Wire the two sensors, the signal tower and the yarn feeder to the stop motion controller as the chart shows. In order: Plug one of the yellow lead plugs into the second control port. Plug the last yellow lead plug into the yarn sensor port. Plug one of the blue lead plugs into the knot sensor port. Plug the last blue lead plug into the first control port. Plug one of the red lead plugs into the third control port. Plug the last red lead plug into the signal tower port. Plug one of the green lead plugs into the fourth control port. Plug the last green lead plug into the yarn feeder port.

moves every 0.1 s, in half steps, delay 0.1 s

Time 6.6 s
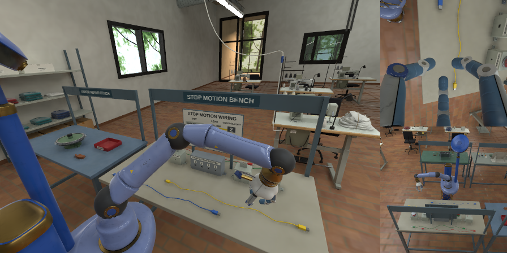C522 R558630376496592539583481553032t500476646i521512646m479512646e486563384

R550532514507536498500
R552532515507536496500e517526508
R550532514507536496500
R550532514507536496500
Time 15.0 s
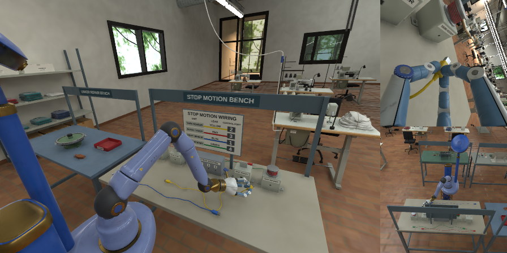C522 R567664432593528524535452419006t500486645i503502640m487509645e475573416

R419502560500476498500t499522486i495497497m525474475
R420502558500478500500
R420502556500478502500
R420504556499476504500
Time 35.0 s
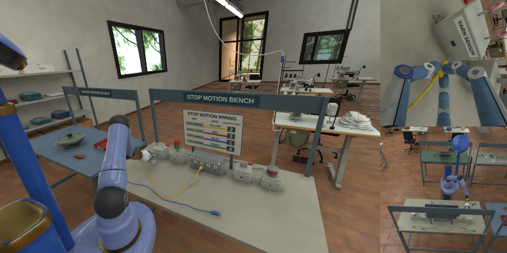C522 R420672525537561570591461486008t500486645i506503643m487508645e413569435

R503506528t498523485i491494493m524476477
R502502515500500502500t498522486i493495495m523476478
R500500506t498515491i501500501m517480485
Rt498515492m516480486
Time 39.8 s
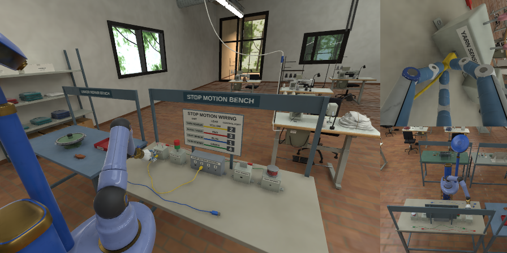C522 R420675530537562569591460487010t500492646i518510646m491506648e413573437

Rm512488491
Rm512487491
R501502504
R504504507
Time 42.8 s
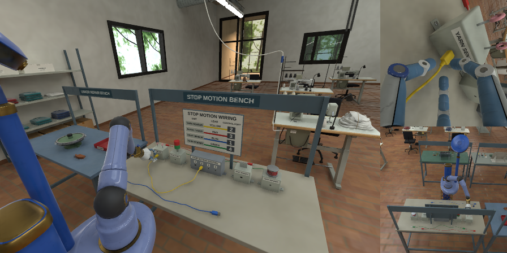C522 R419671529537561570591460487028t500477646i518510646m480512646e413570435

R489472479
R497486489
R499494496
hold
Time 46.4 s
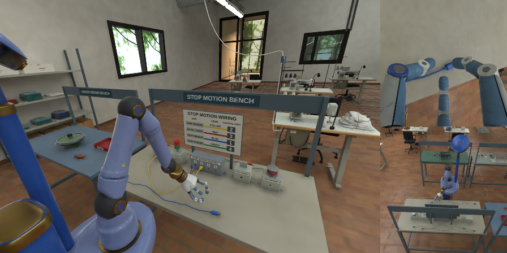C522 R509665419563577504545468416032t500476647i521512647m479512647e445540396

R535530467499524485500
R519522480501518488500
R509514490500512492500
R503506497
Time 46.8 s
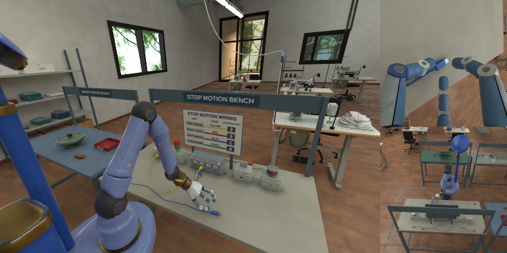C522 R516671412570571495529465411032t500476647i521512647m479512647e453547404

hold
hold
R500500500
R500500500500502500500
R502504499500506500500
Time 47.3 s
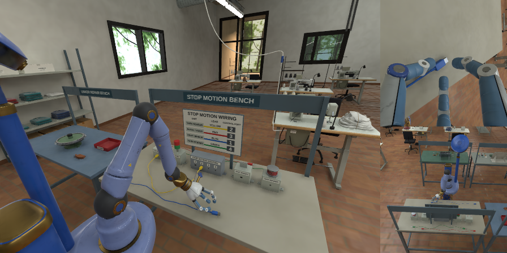C522 R516671412570571493527465410032t500476647i521512647m479512647e454548405

R507510496500510500500
R513518491500516500500
R516524487500522500500
R515526489500522500500
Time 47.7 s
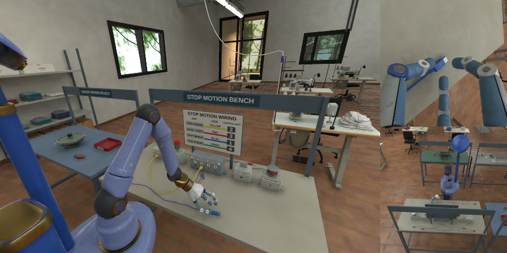C522 R518674410570571487518465408032t500476647i521512647m479512647e455550408

R514526493500516500500
R509524496500510500500
R505522497
R502516499
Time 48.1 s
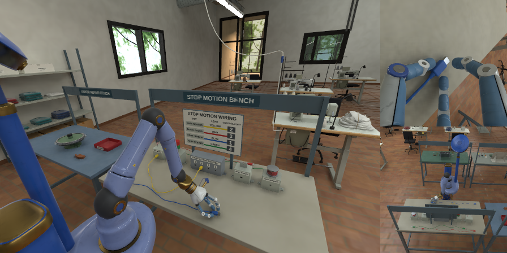C522 R521680409568571479508465407032t500476647i521512647m479512647e459556413

R502510499
hold
hold
Rt500496502
Rm498499501
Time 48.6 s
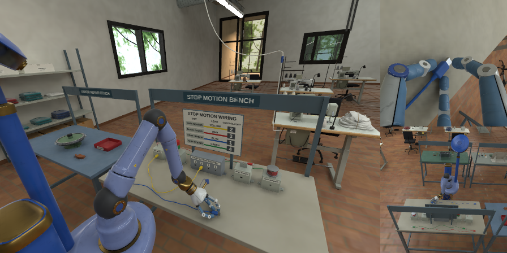C522 R521681409568571480508465406030t500479645i521512647m480513646e460558414

Rt500499502i498499500m501498501
Rt500505501i493496500m506495500
Ri494497500m504496500
Rt500508497i487493494m512492494
Rt500516491i477487485m522486485
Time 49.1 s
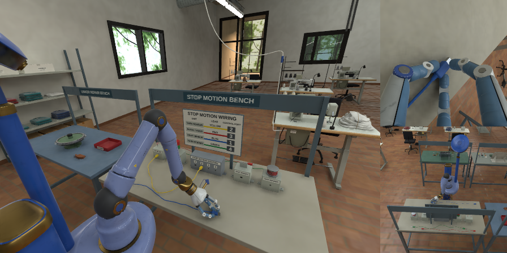C522 R521682409568571479508465407019t500484646i516509647m485510646e461558414

Rt500522487i473484479m529482478
Rt500518490i484490489m523483483
Rt500518489i487492491m524482481
Rt500520488m525481480
Rm525480479
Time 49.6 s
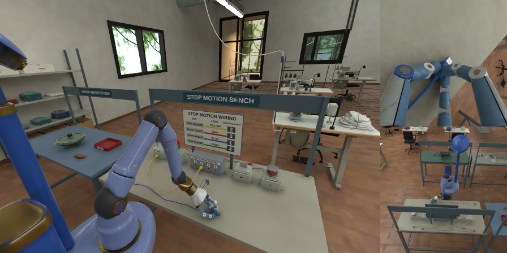C522 R521682408568570479508465407007t500486644i504503639m488510645e461558414

R500500500
R500496500
R500492500500498500500
R500484502499496498500t500518490i491495495m522480482
R502476507498494493500t500513493i497499500m516483487
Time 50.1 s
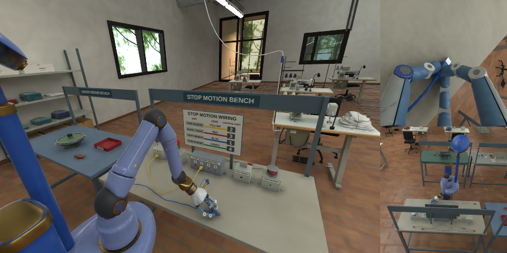C522 R521681408568571479508465407006t500486644i503502639m488510645e460557414

R507470512497488487500i498499500
R511470513494482482500m517482487
R515472516495480478500
R519474521496478476500
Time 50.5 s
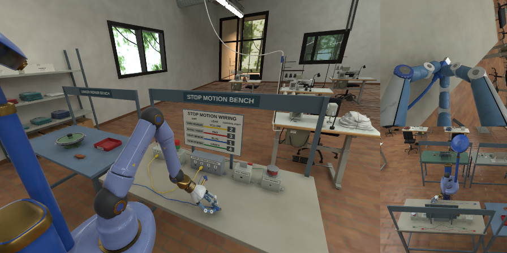C522 R523675411575564484513461409007t500485645i503502639m487509645e458555413

R523476524496476474500t499517490i495498498m519480483
R525478525498474475500t499519489i493497496m522478481
R529480526500474475500t499521487i490495494m524477477
R533480525501472478500
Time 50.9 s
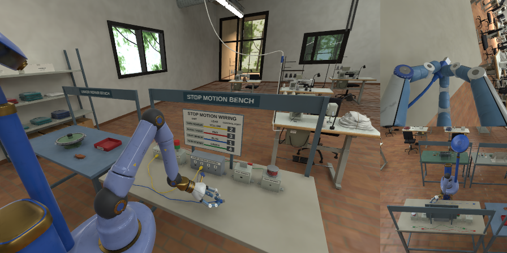C522 R528669416587549497522456413006t500485645i503502639m487509645e458558416

R536482528501472480500i491496495
R540486531503470480500t499522486i492496495
R544488531504470483500
R544490530503468486500t499522486m525476476
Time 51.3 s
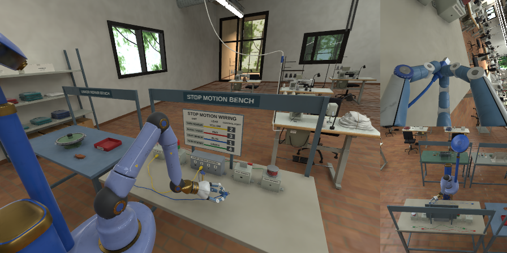C522 R535665423592535516532453418006t500486645i503501639m487509645e463563417

R547492528502468490500
R549496529501466494500t499522486i493497496
R550498529500466498500
R549500529499466504500
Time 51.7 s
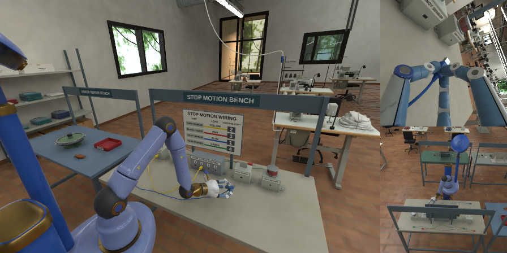C522 R545663431588528538547452426006t500486645i503501639m487509645e471567415

R546502524496466507500t499522486i494498497
R542506521494468509500t499523485m525475475
R539508518491470510500
R533508515489470512500
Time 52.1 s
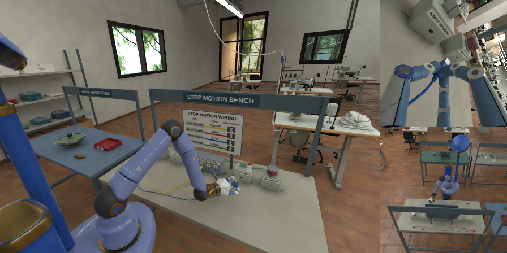C522 R555664437575532558565453441006t500486645i503502639m487509645e478568409

R530508512486470513500t499522486i495498498m524475476
R527510509484472513500
R521510505484474515500e515506483
R516512502482476514500t499522485i496499498
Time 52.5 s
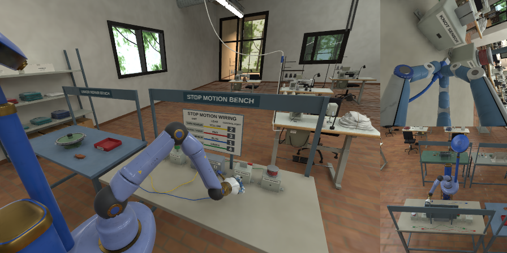C522 R560667441558543569580454461006t500486645i503502640m487508645e483569403

R512512501483478510500t499522485
R508510500485480509500t499522486i497499499
R504506499490486508500t499520487i500501501m521475478
R502504499493492504500t499516491i506504504m517479484
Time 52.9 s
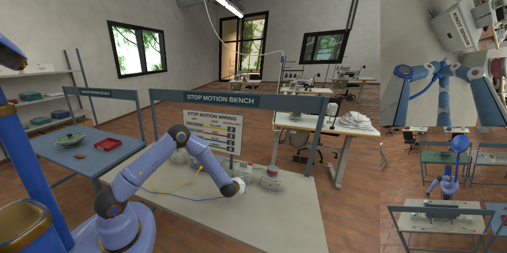C522 R563670442542556571589458480006t500486644i503502640m487508645e485571401

Rt499516491
R500500500500498502500t499517490i504502503m518479483
Rt499514493i492495494m517483487
Rt499510495i495497496m512487491
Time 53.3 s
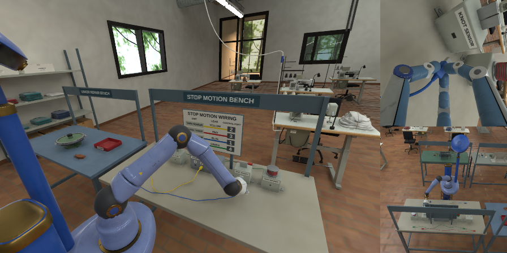C522 R563670441538559571590460485010t500485644i508505643m487508645e486572400

Rt499509496i501500500m510486492
Rt499512494i501500501m513484490
R501500504t499515492i498498499m515482487
R501502511498500500500t499514492i493496495m515484488
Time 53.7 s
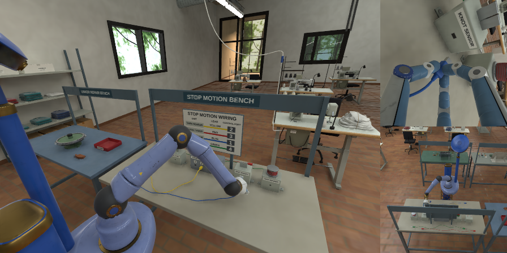C522 R563670441538559571590460485009t500485645i506503641m487509645e486572400

R502504523496502501500t499511494i501500500m511485491
R503506538493502504500t499513493i498499499m514483489
R505508545490502506500t499516491i496498497m517482486
R507508547491504504500t499516491
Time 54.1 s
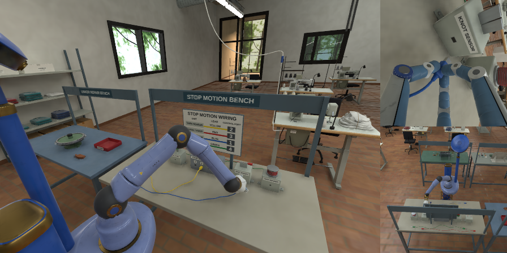C522 R563671446538562569591461486008t500485645i504502640m487509645e485572403

R506506541491504502500t499517490i495497496m518481485
R503504530493502502500t499519489i493496495m521480482
R501502515t499518490i494497497m519480484
R500500506t499516491i498499499m517481486
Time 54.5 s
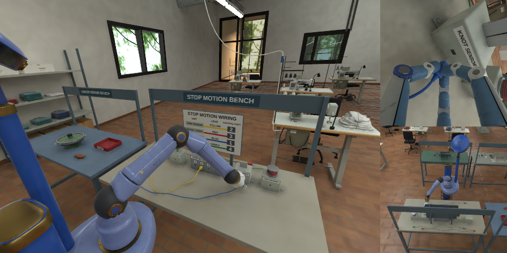C522 R564673455537567564592462486007t500485644i503502639m487509645e483574407

Rt499516491
Rt499516491
hold
R500500500502500500500
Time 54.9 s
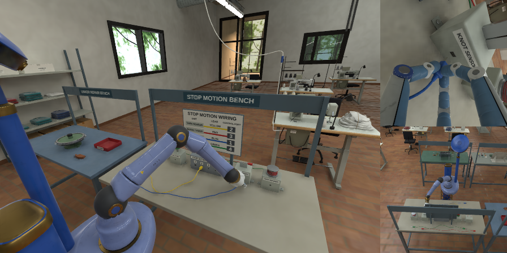C522 R564673455537567564592463486007t500485645i503502639m487508645e483574408

R501500502504500499500t499516491i499499500
R502500507507500498500
R504500509509498496500t499517491
R504498509509498496500
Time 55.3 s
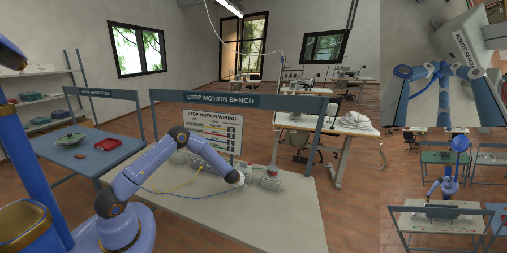C522 R565673456537565566591462485007t500485645i503502639m487508645e484575407

R504498507
R504500509502500499500t499517490i500499500m517480485
R506500510t499517490
R506500510
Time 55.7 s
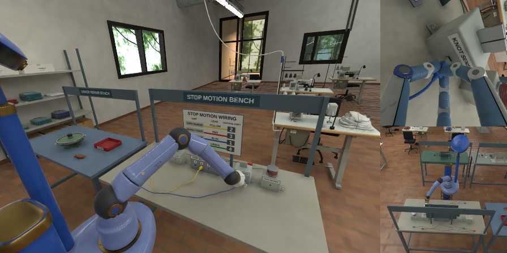C522 R566673458538561569591461484007t500485645i503502639m487508645e485577407

R506500510
R505500512t499518490i499499500m518479484
R505500512t499520488i496498498m521478481
R504500509t499522486i493496496m524477478
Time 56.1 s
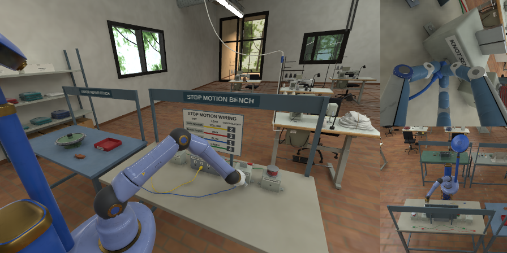C522 R567673460538561569591461484007t500485644i504501640m487508645e485578408

Rt499523485i492495495m525477477
Rt499523485
Rt499522487i493496495
Rt499521487m524477478
Rt499511495i496498498m514488491
R501500504t500500499i500500501m501500500
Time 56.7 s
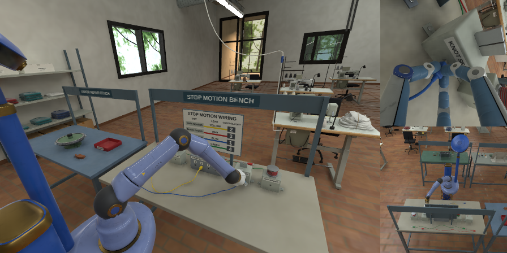C522 R567673460538561569591461484006t500485644i503501639m487508645e485578408

Rt500499500i501501500m499500500
R501500504t500499500i502501500m499500500
R500500502t500499500m499500500
R499500498
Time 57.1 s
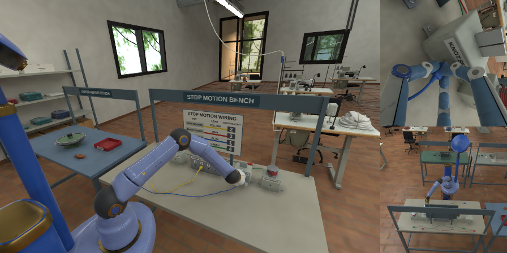C522 R567673461538561569591461484010t500483645i504502639m485510646e485578408

R496500491m500500499
R492500482500498500500m500499499
R488502474
R486510474499498498500t500501499
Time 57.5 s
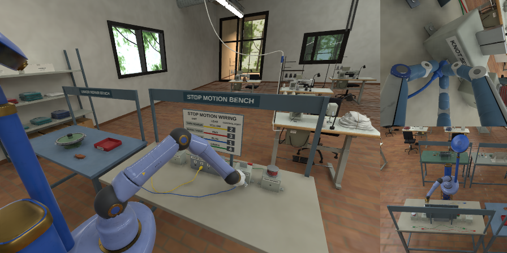C522 R566673459538561570591461485012t500482645i505502640m484510645e485577407

R490510481t500500499i504502502m499500501
R496504491500498500500t500499501i509505504m498501501
Rt500497502i510506505
Rt500497502i509506505m498501501
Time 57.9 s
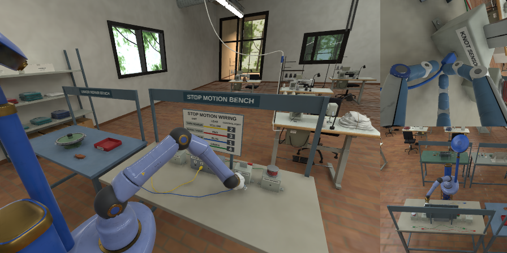C522 R564675455538561570591460486014t500482644i508504641m484510646e486576406

R500500500i506504503
Rt500506501m507496501
Rt500509502m507496501
R500500500t500510501
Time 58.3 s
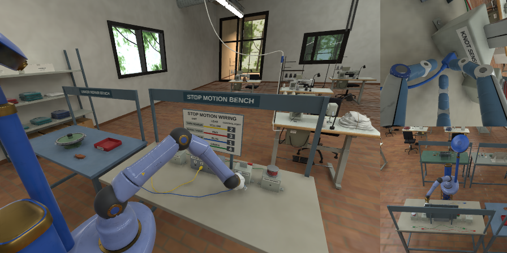C522 R564675455537561570591460486023t500481646i517510646m483510647e486576406

Rt500507499m507496499
Rt500505499
Rt500506498
Rt500508498m505497499
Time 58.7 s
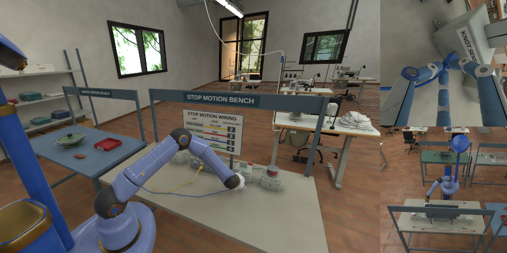C522 R564675455537561570591460486011t500490647i518510646m490506647e486576406

Rt500509496m507495497
Rm509493496
Rt500507495m511491494
Rm511489493
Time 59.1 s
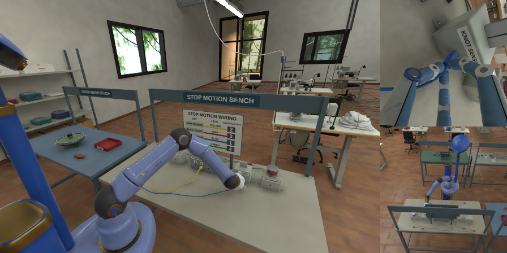C522 R564675454537561570591460486010t500492647i518510646m491506648e486576406

Rt500507494m512488491
hold
hold
R501500504
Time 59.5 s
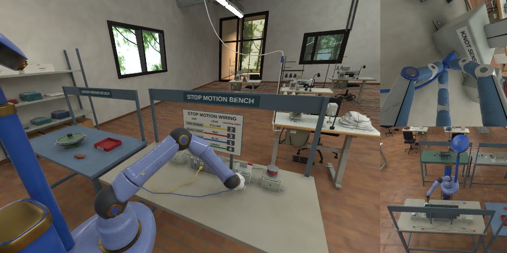C522 R564675455537561570591460486010t500490646i518510646m491504647e486576406

R504502507
R505502512
R507500514
R508500516t500503501m502501500e497508512
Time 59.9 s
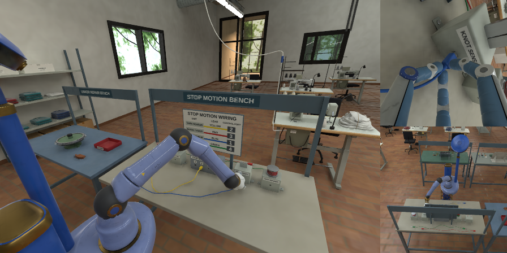C522 R565675455537561570591460486010t500490646i518510646m491503647e486577406

R510500519t500505501m504502500
R509500523t500509500m505502499
R509496521t500509499m508503498
R510498519t500509498m510501497
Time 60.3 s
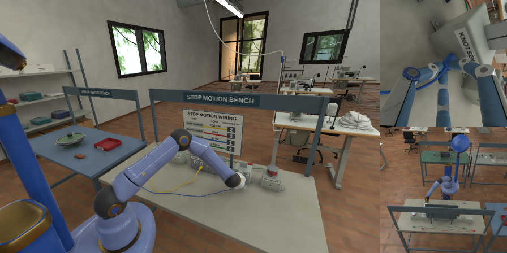C522 R566675457537561570591461486010t500491648i518510646m491505648e486578407

Rt500509495m511500496
R512496519
R512494519
Rt500501497m503499498
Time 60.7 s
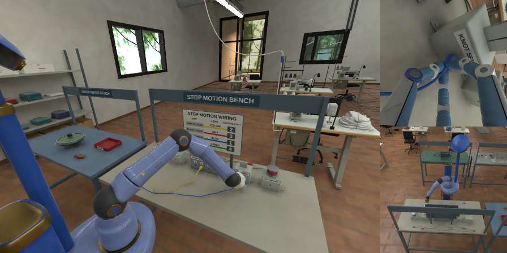C522 R566675457537562569591461487010t500491648i518510646m491505648e486579408

Rt500502495m505499497
Rm507499497
Rt500508494m510502497
Rt500513494m512505497
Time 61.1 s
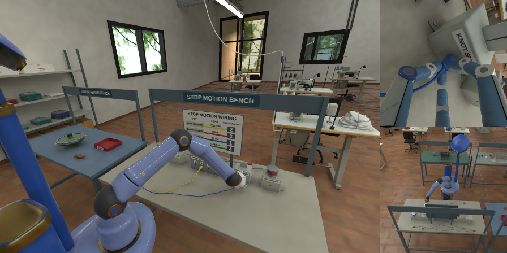C522 R566675457537562569591461486012t500487646i518510646m490501646e486579408

Rt500493501i499500501m492509501
R505494514t500488501i501501501m488512501
R502494509t500487501m487513501
R496498499t500490501m490511500
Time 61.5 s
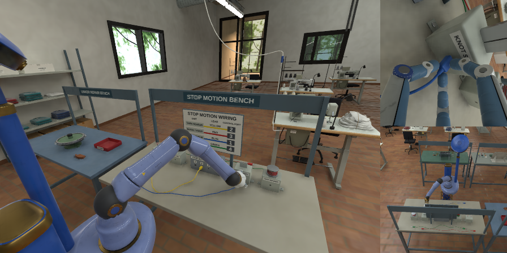C522 R567674459537561570591461486023t500480646i518510647m484509646e486579408

R492496484t500499500m498502500
R488486474t500503500m502497500
R484474471
R482462467
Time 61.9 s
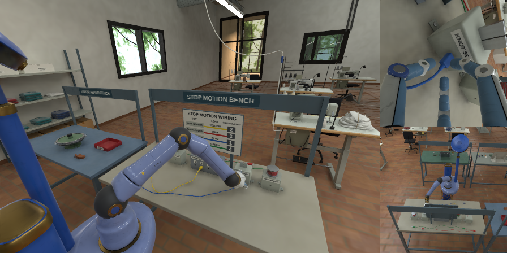C522 R565673455537561570591460486030t500477647i518511647m479513647e485576407

R481460468
R487468476
R493480486
hold
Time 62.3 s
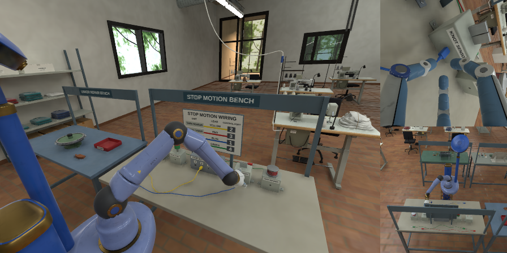C522 R561665449538561570591460486027t500478647i518511647m481511646e482568403

R499498498
hold
hold
R491500504500498500500t500498500i502501500m498501500
R477500511500494500500
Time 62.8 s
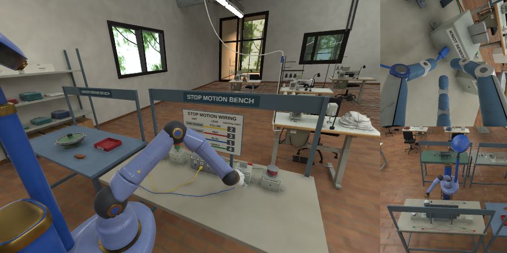C522 R561665449537561570591460486027t500478647i518511647m481511646e481567402

R456500518500488502500
R436502525501484502500
R420502532501482502500
R411502534501478502500e472482514
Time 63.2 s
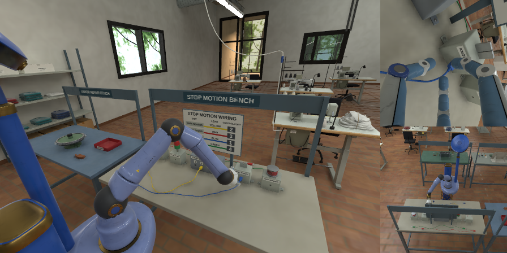C522 R550665453530561573592461494031t500476647i520512647m479512647e479565403

R404500536500478502500
R403502534500480502500
R403502534500480500500
R403504534496480499500
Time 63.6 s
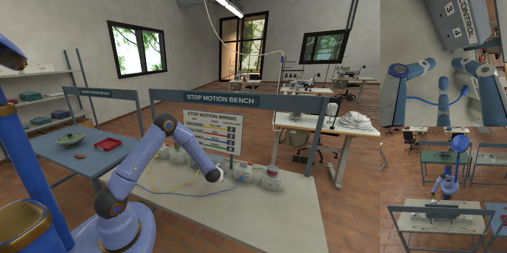C522 R529665460519561577592462508031t500476647i520512647m479512647e472560406

R401508533494482500500
R402508529491482502500
R403512527490480500500
R403514527488478499500
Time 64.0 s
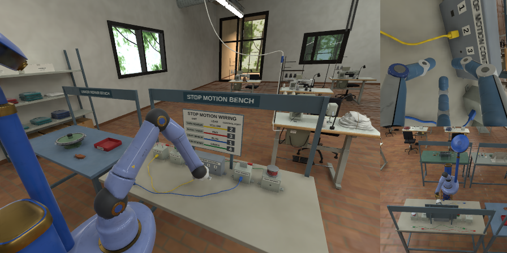C522 R507667467509565576590462522031t500476647i520512647m479512647e464556408

R403512525488476499500e459488517
R400510522488474499500
R398510520490474498500
R399508516492472498500
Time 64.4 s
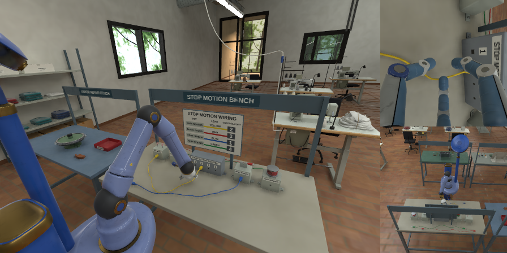C522 R485670472497571571583463541031t500476647i520512647m479512647e455553411

R398506514494470500500
R398502512494472500500
R397502507496472499500
R396500503498472500500
